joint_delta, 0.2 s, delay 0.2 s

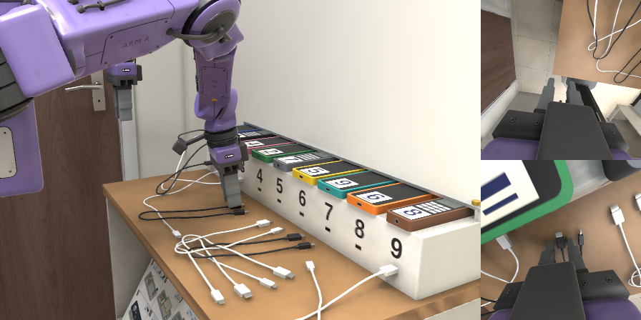R joints 108 -10 48 75 -49 -63 102, 514 64 23, 15 -4 -99, -23 -97 0, 27. L joints 171 90 18 132 -45 -118 82, 364 333 172, 0 0 -100, 0 -100 0, 26. Torso joints 774. Base. Camera 73 -811 387, 45 85 -27, 88 -47 0

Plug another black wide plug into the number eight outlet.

R490497494497491509501500 L500499500500500501499500 B500500500
